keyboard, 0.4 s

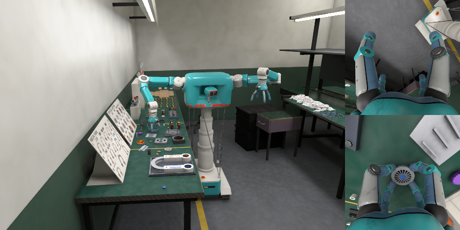R -174 703 1854, 0 100 0, -97 0 23, 45, tips 0 -28 123, 29 0 123, 0 31 123, -30 0 123. L 691 445 1812, 0 100 0, -100 0 -4, 126, tips 0 73 123, 73 0 123, 0 -73 123, -73 0 123. Base. Camera 1516, -1 30 96, 100 2 0

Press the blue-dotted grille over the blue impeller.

R> r4 x16 thumb 0 1 0 index -2 0 0 ring 2 0 0
